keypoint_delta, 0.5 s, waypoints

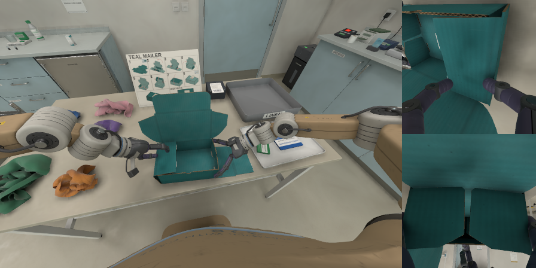R 48 518 295, -78 61 -10, 12 0 -99, 126, tips 0 -87 138, 0 81 141. L -161 453 280, 45 81 37, -85 51 -8, 40, tips 0 27 143, 0 -30 146. Base. Head -10 50. Camera 560, 0 77 64, 100 0 0

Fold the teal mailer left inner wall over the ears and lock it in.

R499506500498502493504499494t500512506i500483506 L488503503499504483487517483t500500502i500509498 B500500500
